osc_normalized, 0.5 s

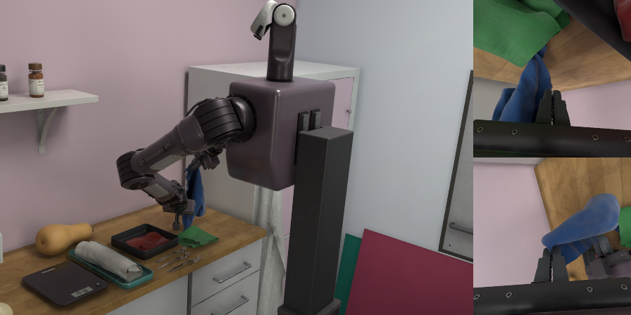R 532 -176 1137, 71 -1 -70, -69 17 -70, 2. L 548 -138 960, 51 -62 -59, 80 60 5, 2. Base. Camera -739 1156 1708, 60 -75 -27, -77 -64 6

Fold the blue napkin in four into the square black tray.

[0.046, -0.206, -0.036, -0.047, -0.002, -0.035, 0.95, -0.027, 0.051, 0.120, 0.204, -0.104, -0.029, 0.95, 0.000, 0.000, 0.000]
